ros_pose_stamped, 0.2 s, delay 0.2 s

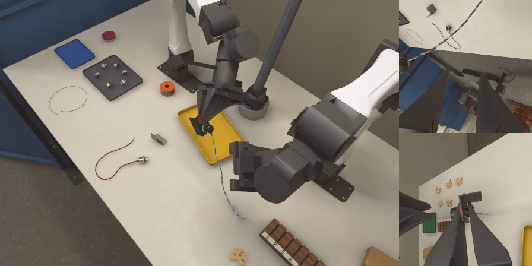R 299 36 253, 71 41 -57, 2 -82 -57, 9. L 327 181 223, 23 -66 -71, 67 64 -37, 38. Camera 601 319 787, -42 -40 -82, -69 72 0
right_pose: {position: {x: 0.2989, y: 0.0364, z: 0.2528}, orientation: {x: -0.880, y: 0.109, z: -0.368, w: 0.281}}
right_gripper: {position: 0.0088}
left_pose: {position: {x: 0.3265, y: 0.1810, z: 0.2230}, orientation: {x: 0.306, y: 0.874, z: -0.295, w: 0.236}}
left_gripper: {position: 0.0380}

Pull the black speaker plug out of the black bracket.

right_pose: {position: {x: 0.2986, y: 0.0362, z: 0.2534}, orientation: {x: -0.879, y: 0.109, z: -0.370, w: 0.280}}
right_gripper: {position: 0.0000}
left_pose: {position: {x: 0.3220, y: 0.1501, z: 0.2419}, orientation: {x: 0.523, y: 0.750, z: -0.279, w: 0.293}}
